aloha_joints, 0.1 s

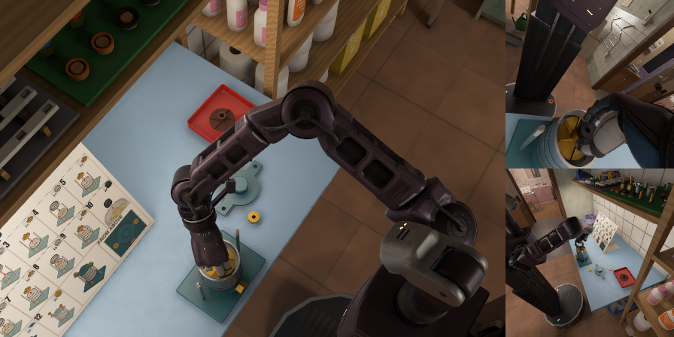R joints 113 5 -131 88 -16 59 73, 392 65 164, 0 0 -100, -84 55 0, 30, tips 13 18 105, 20 60 106, 6 61 106, -8 34 56, -18 33 50. Torso joints 681. Base. Camera 160 277 1305, 24 -33 -91, -81 -59 1
[1.975, 0.094, -2.283, 1.539, -0.282, 1.029, 1.280, 0.37, 0.013, 0.018, 0.105, 0.020, 0.060, 0.106, 0.006, 0.061, 0.106, -0.008, 0.034, 0.056, -0.018, 0.033, 0.050, 0.681, 0.000, 0.000, 0.000]

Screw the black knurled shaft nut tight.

[1.975, 0.095, -2.283, 1.541, -0.280, 1.026, 1.281, 0.28, 0.013, 0.023, 0.105, 0.020, 0.054, 0.106, 0.006, 0.055, 0.106, -0.008, 0.034, 0.055, -0.018, 0.033, 0.049, 0.681, 0.000, 0.000, 0.000]
